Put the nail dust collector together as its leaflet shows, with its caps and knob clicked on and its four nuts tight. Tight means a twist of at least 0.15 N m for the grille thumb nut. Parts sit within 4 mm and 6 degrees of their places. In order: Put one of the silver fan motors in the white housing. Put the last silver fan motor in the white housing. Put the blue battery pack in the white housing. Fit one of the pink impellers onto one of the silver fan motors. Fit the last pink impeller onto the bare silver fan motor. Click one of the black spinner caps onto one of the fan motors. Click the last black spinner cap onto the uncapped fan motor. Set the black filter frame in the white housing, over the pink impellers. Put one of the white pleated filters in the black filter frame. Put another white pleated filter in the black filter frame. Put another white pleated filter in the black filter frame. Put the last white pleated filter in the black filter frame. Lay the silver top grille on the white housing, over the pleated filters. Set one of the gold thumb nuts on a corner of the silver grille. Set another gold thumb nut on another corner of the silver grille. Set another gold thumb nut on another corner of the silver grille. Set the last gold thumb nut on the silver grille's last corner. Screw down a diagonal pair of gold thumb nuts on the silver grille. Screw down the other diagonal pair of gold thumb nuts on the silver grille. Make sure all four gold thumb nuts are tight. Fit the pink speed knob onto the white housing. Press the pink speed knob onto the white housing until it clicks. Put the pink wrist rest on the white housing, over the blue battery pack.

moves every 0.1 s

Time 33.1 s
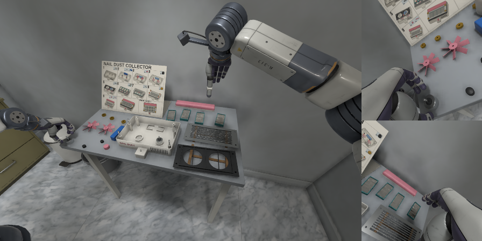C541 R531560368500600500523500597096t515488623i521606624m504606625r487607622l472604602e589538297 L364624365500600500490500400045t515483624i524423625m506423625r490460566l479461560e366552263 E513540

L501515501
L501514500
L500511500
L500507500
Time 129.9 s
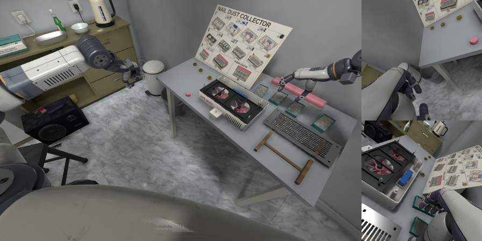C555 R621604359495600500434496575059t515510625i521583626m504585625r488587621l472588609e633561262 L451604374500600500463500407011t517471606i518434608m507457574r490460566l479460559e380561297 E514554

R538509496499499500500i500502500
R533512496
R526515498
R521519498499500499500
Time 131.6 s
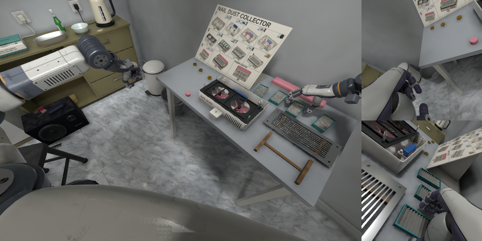C555 R639623357495600498433498574062t515508624i521585626m504585625r488587621l472588609e628568268 L451604374500600500463500407011t517471606i518434608m507457574r490460566l479460559e380561296 E514554

R500512500
hold
hold
Rt500507500i500494500m500494500r500494500l500495500
Rt500513500i500488500m500488500r500488500l500489500
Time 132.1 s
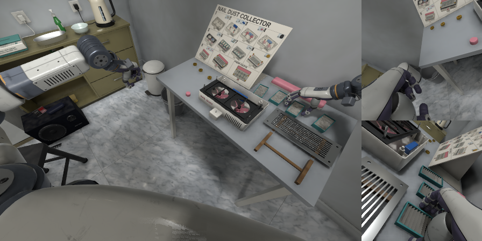C555 R639626357495600498433498574060t515509624i521584626m504584625r488585621l472587610e627568269 L451604374500600500463500407011t517471606i518434608m507457574r490460566l479460559e380561297 E514554

Rt500512500i500489500m500488500r500488500l500490499
Rt500501500i500499500m500499500r500494500
Rt500505499i500500499r500500501l500498500
Rt500511499i500498499m500501499r500499500
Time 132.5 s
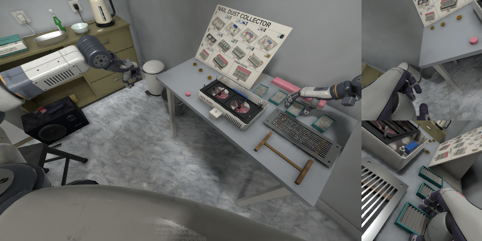C555 R639626357495600498433498574048t515515624i521578626m504578625r487576622l472577609e627568269 L451604374500600500463500407011t517471606i518434608m507457574r490460566l479460559e380561297 E514554

Rt500512498i500496499m500499499r500499500
Rt500512499i500493500m500496500r500498499l500499500
Rl500498500
hold
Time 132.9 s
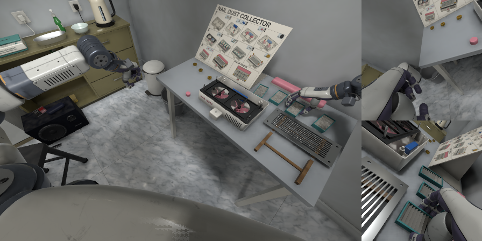C555 R639626357495600498433498574046t516517624i521578625m504578625r487577622l472576609e627568269 L451604374500600500463500407011t517471606i518434608m507457574r490460566l479460559e380561297 E514554

Ri500493499m500496499
hold
R500495500
R499485500
R495471501
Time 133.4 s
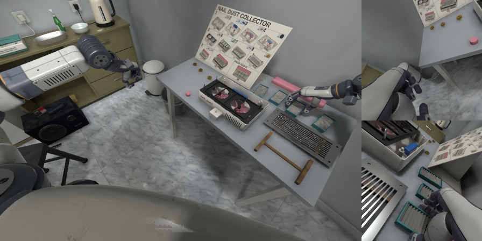C555 R639623357495600498433498574046t516516625i521577625m504577625r487577621l472574609e628568268 L451604374500600500463500407011t517471606i518434608m507457574r490460566l479460559e380561296 E514554

R487459503
R475457505
R461463508
R451474511e503489498
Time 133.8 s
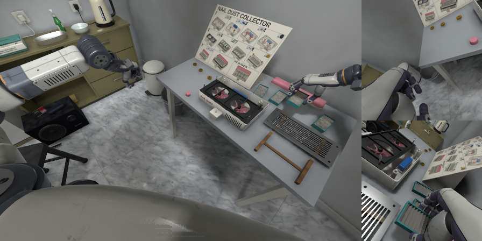C555 R630608359495600499433498574046t516516625i521577625m504577625r487577621l472574609e631563265 L451604374500600500463500407011t517471606i518434608m507457574r490460566l479460559e380561297 E514554

R445484513
R442493513
R442497512500500501500t499512498m500498499
R441499513
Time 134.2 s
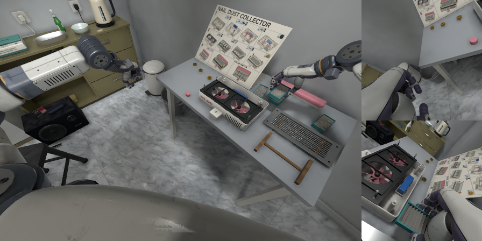C555 R608604364495600498433498574046t515516625i521577625m504577625r487577621l472574609e629561268 L451604374500600500463500407011t517471606i518434608m507457574r490460566l479460559e380561297 E514554

R442500513e489500517
R440500513e487497519
R441500513e485497520
R442500512e482500523
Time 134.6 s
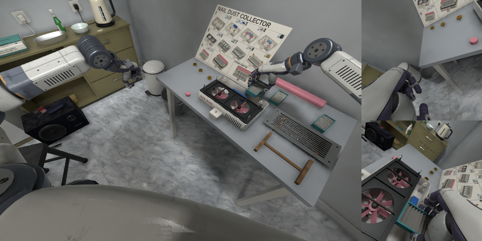C555 R584604369495600498433498574046t515517624i521577625m504577625r487577621l472574609e625561274 L451604374500600500463500407011t517471606i518434608m507457574r490460566l479460559e380561297 E514554

R442500513e480498523
R441500513
R442501513501499500500
R446503511
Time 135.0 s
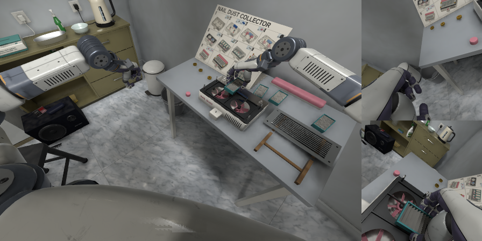C555 R564604373495600498433498574046t515517624i521577625m504577625r487577621l472574609e616560284 L451604374500600500463500407011t517471606i518434608m507457574r490460566l479460559e380561297 E514554

R454504510
R465506508
R476509505
R486508503
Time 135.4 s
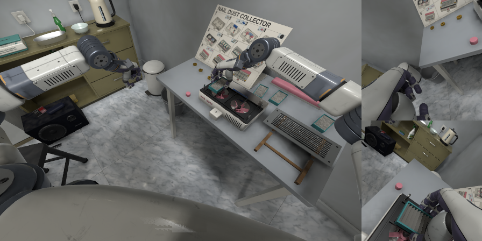C555 R547606377495600499432498574046t515517624i521577625m504577625r487577621l472574609e607562290 L451604374500600500463500407011t517471606i518434608m507457574r490460566l479460559e380561296 E514554

R494505501
hold
hold
hold
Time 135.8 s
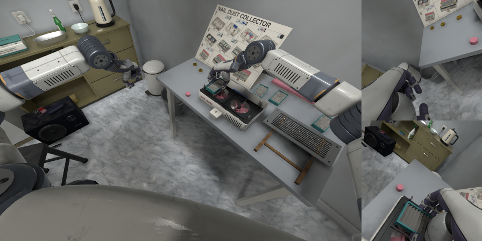C555 R545608377495600499433497574046t515517624i521577625m504577625r487577621l472574609e606562291 L451604374500600500463500407011t517471606i518434608m507457574r490460566l479460559e380561297 E514554

R500500499501500504500e505501496
R500501498501500508500
R501503499501501507500
R500503500
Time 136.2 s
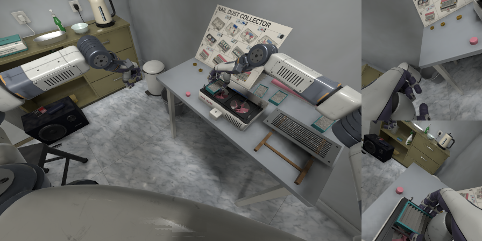C555 R545608377488599500433492574046t515517624i521577625m504577625r487577621l472574609e608564289 L451604374500600500463500407011t517471606i518434608m507457574r490460566l479460559e380561297 E514554

R499503500500500501500
hold
R503500499
R506499499
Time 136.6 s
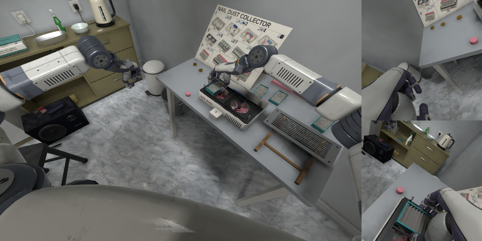C555 R545609377487599500433491574046t515517624i521577625m504577625r487577621l472574609e609565289 L451604374500600500463500407011t517471606i518434608m507457574r490460566l479460559e380561296 E514554

R506500500
hold
R501502500500500499500
R500503500499500497500
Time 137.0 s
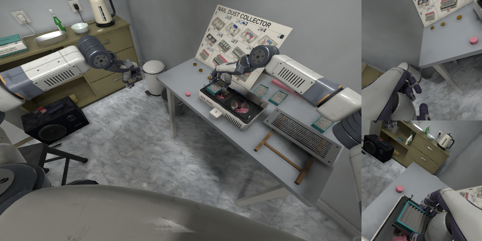C555 R546609377487599500433491574046t515517624i521578625m504578625r487577621l472574609e609565289 L451604374500600500463500407011t517471606i518434608m507457574r490460566l479460559e380561297 E514554

R500504500499500496500
R499504501498500496500
R498504501498500496500
R497504501498500496500
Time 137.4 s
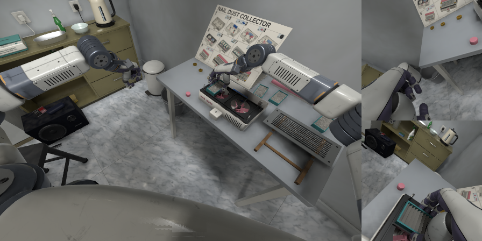C555 R545610377493600498433497574046t515517624i521578625m504578625r487577621l472574609e607564290 L451604374500600500463500407011t517471606i518434608m507457574r490460566l479460559e380561297 E514554

hold
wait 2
R499501500t500506500i500497500m500499501r500499500
R499499500t500501500i500501500m500500501r500501500
Rt500498500i500502500m500502500r500502500l500502500
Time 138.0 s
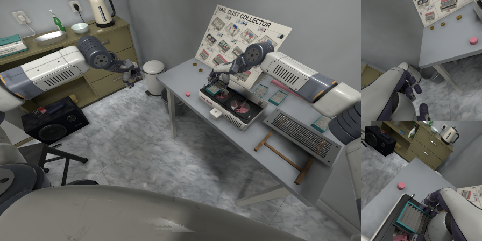C555 R545610377494600497433498574047t515516625i521578626m504577625r487577621l472574609e606563291 L451604374500600500463500407011t517471606i518434608m507457574r490460566l479460559e380561297 E514554

Rt500496500i500504500m500505500r500505500l500505500
R499499500t500492500i500508500m500508500r500508500l500513500
Ri500506500m500506500
Rt500496500
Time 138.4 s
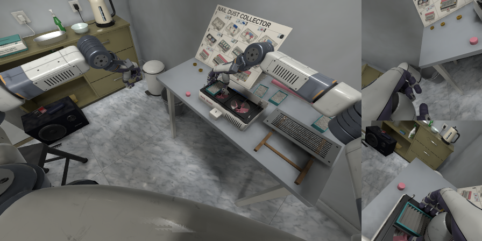C555 R545610377494600497433498574061t515509625i521585626m504585625r487585621l472586610e606563291 L451604374500600500463500407011t517471606i518434608m507457574r490460566l479460559e380561297 E514554

R500500500l500503500
Rl500501500
R500495500t500489500i500512500m500512501r500512500l500509497
R500485500t500478498i500523498m500523499r500524499l500518491
R500469500t500479496m500522498r500522498
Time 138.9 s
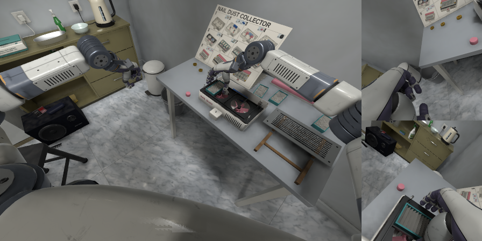C555 R545607377494600497433498574086t515497625i521599626m503597626r487598622l472597606e606562291 L451604374500600500463500407011t517471606i518434608m507457574r490460566l479460559e380561296 E514554

R500455500i500511497l500510494e502475501
R500445500l499506496
R500441500l499506496
R506444497500504500500
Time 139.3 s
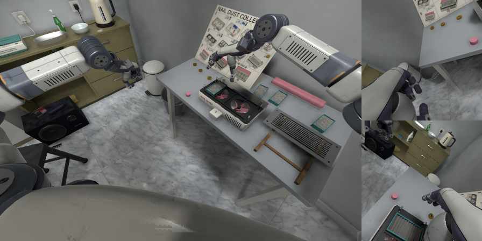C555 R545588377494600497433498574096t515485621i521608623m503610623r487611620l473605602e606552292 L451605374500600500463500407011t517471606i518434608m507457574r490460566l479460559e380561297 E514554

R517449494500511499500l499504498
R533462488500519499500l499503498e524475481
R546480483500526500500l499502499e534482471
R555494480500532500500l500499500e539489463
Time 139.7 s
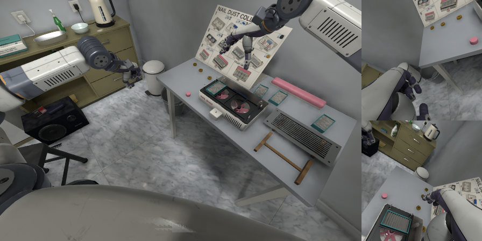C555 R556572373495600499451499587096t515484621i521608623m503610623r487611620l472609599e615543286 L451605374500600500463500407011t517471606i518434608m507457574r490460566l479460559e380561296 E514554

R558500480500534500500e536493462
R555501487500534500500e526494470
R552500498500534500500e515494481
R550500512500535500500l499502499e504494494
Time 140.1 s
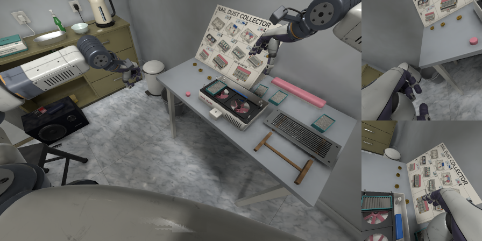C555 R578572368494600502496498600096t515484621i521608623m503610623r487611620l473604602e625540274 L451604374500600500463500407011t517471606i518434608m507457574r490460566l479460559e380561297 E514554

R548500526500534499500e492492508
R545500536500533499500
R544501541500534499500l500503498
R539505539500531499500
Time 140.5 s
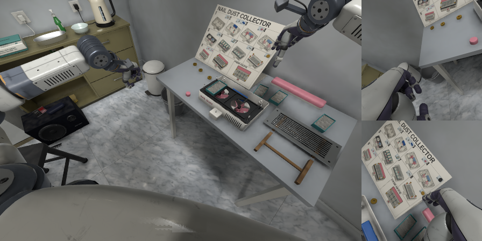C555 R594572378496600504535498594096t515484621i521608623m503610623r487611620l472607601e620537279 L451604374500600500463500407011t517471606i518434608m507457574r490460566l479460559e380561297 E514554

R532514532500526499500l500501499
R521524522500518499500
R511532513501509499500
R504536506501503499500
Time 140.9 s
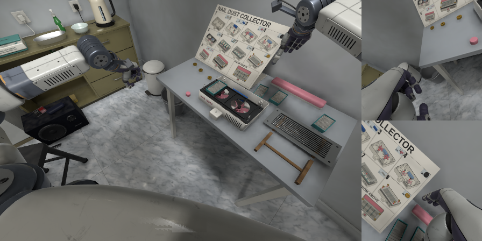C555 R606578389497600505563498578096t515484621i521608623m503610623r487611620l472608600e612540287 L451604374500600500463500407011t517471606i518434608m507457574r490460566l479460559e380561296 E514554

R501538501e502515501
R500537500500500500500e502515500
R499538500e501514500
R499538500
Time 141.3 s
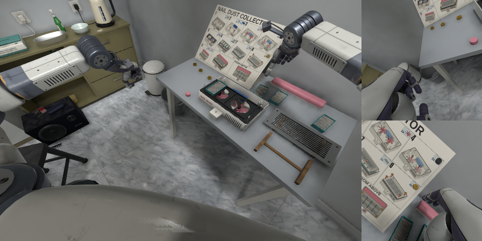C555 R606595390498600505564497577096t515484621i521608623m503610623r487611620l472608600e613547287 L451604374500600500463500407011t517471606i518434608m507457574r490460566l479460559e380561297 E514554

R500537500
R500537500
R500538500
R500534500
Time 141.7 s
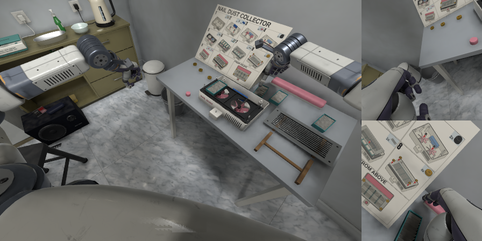C555 R606609390498600505564497577096t515484621i521608623m503610623r487611620l472608600e612554287 L451604374500600500463500407011t517471606i518434608m507457574r490460566l479460559e380561297 E514554

R500528500
R500518500
R500509500
R500502500
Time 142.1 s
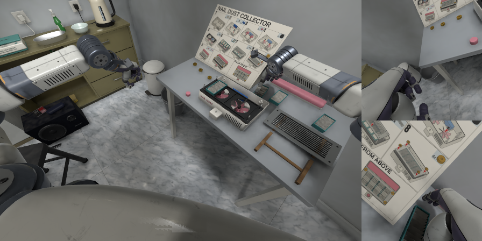C555 R606617390498600505564497577096t515484621i521608623m503610623r487611620l472608600e612558288 L451604374500600500463500407011t517471606i518434608m507457574r490460566l479460559e380561296 E514554

hold
hold
R501506499500501500500
R503511499
R503515499
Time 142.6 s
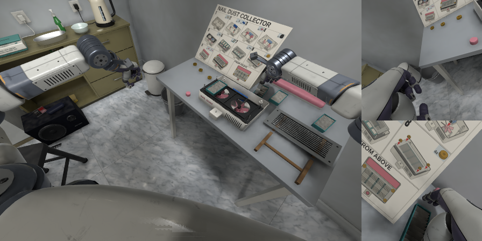C555 R607620390498600505564497576096t515484621i521608623m503610623r487611620l472608600e612559288 L451604374500600500463500407011t517471606i518434608m507457574r490460566l479460559e380561297 E514554

R502515499e499504500
R500514499
R500512500
R500507500
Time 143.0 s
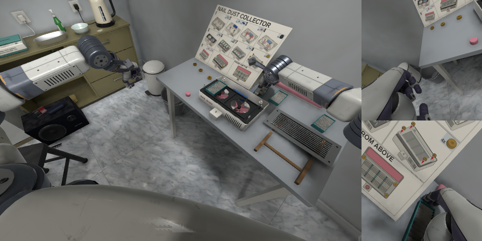C555 R607625389498600505564497576096t515484621i521608623m503610623r487611620l472608600e611561288 L451604374500600500463500407011t517471606i518434608m507457574r490460566l479460559e380561297 E514554

hold
hold
Rt500503502i500493502m501494502r500494502l500495504
Rt500510504i500487502m501488502r500488502l500491506
Rt500511503r500488501l500491505
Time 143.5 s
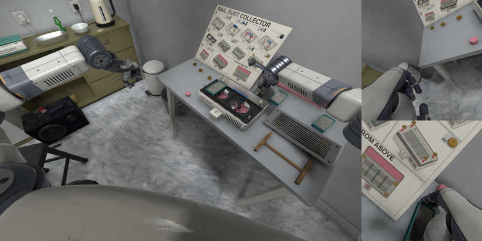C555 R607626389498600505564497576096t515485622i521603625m504607624r487607621l472605601e611561288 L451604374500600500463500407011t517471606i518434608m507457574r490460566l479460559e380561297 E514554

Rt501500500i500503499r500494500l500493504
Rt501500500i500502500m500499500r500499500l500495502
Rt500505501i500496501r500498501
Rt499511503i499492501m500498500
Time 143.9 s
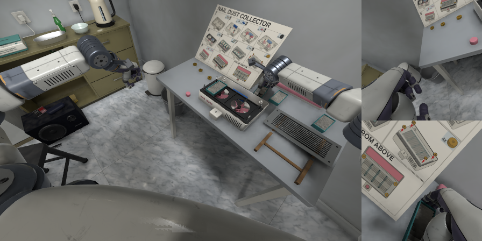C555 R607626389498600505564497576096t516486622i521601625m504600625r487600621l472595607e611561288 L451604374500600500463500407011t517471606i518434608m507457574r490460566l479460559e380561297 E514554

Rt499513503i499493501m500497500
Rr501499500
Rt499516504i500490501m500492500l500497502
hold
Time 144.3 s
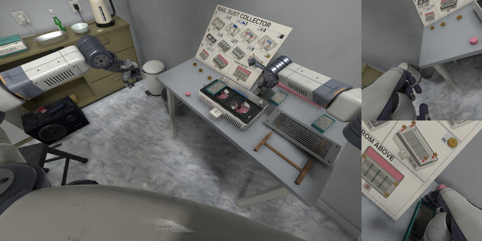C555 R607626389498600505564497576096t515488623i521599625m504600625r487600622l472595607e611561288 L451604374500600500463500407011t517471606i518434608m507457574r490460566l479460559e380561297 E514554

Rr500498500
Rt499516504m500494501
hold
R500496500
R500486500
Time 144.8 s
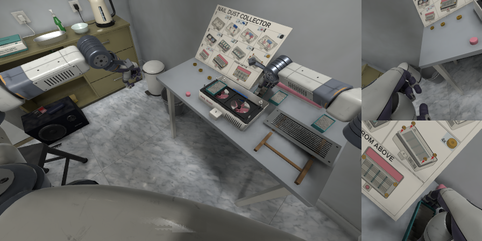C555 R607625389498600505564498576096t515487623i521598625m504599625r488599621l472592608e611561288 L451604374500600500463500407011t517471606i518434608m507457574r490460566l479460559e380561297 E514554

R498471499
R495456496500501500500
R486451488500502500500e511474493
R475456479500503500500e512474491
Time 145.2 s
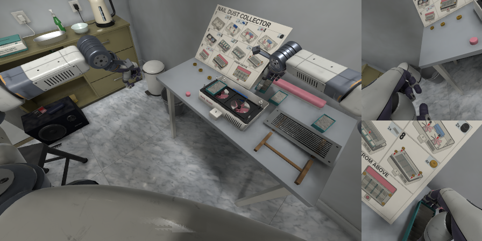C555 R605610387498600506565497576096t515487623i521598625m504599625r488599621l472592608e614554286 L451604374500600500463500407011t517471606i518434608m507457574r490460566l479460559e380561296 E514554

R464470472499503500500e510481491
R456484468499504501500e507489493
R450496468499504501500e500496500
R446500473499505501500e491496508
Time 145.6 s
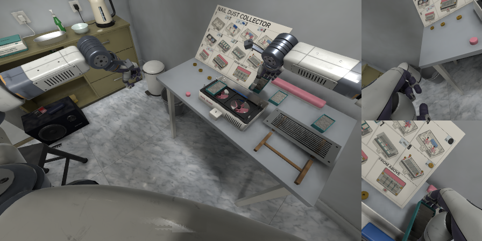C555 R591602377498600506569497573096t515487623i521598625m504599625r488599621l472592608e617549284 L451604374500600500463500407011t517471606i518434608m507457574r490460566l479460559e380561297 E514554

R441501481498505501500
R440501489498505501500
R441504495498504501500
R447506498499503501500
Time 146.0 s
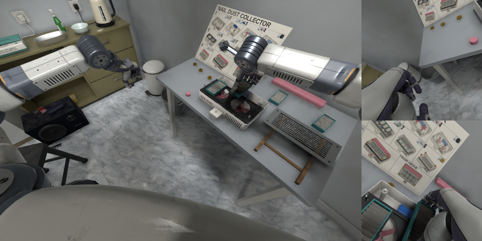C555 R566602370497600504574499568096t515487623i521598625m504599625r488599621l472592608e608549291 L451604374500600500463500407011t517471606i518434608m507457574r490460566l479460559e380561297 E514554

R459510499499503500500e471504518
R475513500
R488512500
R495508500500500501500
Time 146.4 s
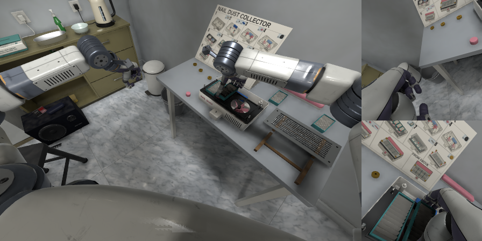C555 R554607370497600503576500565096t515487623i521598625m504599625r488599621l472592608e599551296 L451604374500600500463500407011t517471606i518434608m507457574r490460566l479460559e380561297 E514554

hold
hold
hold
R501499500502500504500
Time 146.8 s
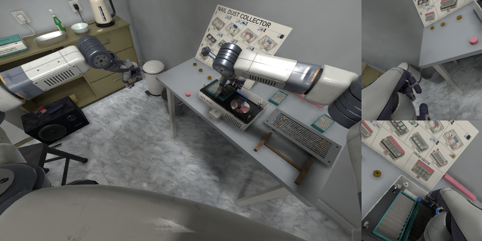C555 R554608370496600504576500566096t515487623i521598625m504599625r488599621l472592608e599551296 L451604374500600500463500407011t517471606i518434608m507457574r490460566l479460559e380561297 E514554

R501500500503500507500
R501501499502500506500
R501503500
R500503500
